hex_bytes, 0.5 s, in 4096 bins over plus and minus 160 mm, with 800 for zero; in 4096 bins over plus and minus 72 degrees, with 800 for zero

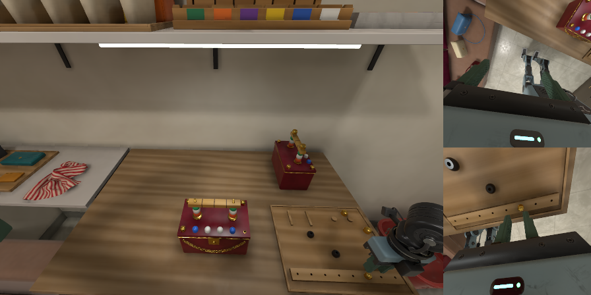R 414 543 181, -1 100 -1, 100 1 -3, 25. L -326 203 97, 0 100 0, 99 0 12, 110. Base. Head -7 37. Camera 1408, 0 60 80, 100 0 0

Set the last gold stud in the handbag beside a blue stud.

7F386788C801801802C5C800800800800800800000800800800800800
